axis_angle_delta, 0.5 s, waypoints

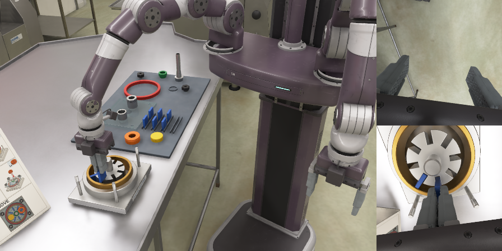R 557 -296 920, 0 0 -100, -34 94 0, 7. L 376 312 993, 0 0 -100, 0 100 0, 94. Base. Camera 1059 429 1630, -65 -51 -56, -60 80 -3

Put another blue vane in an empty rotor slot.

right position: 0.0 0.0 -1.4; rotation: -0.14 -0.30 -0.94 0.3; gripper: 0.0
left position: 0.0 0.0 0.0
base: 0.0 0.0 0.0
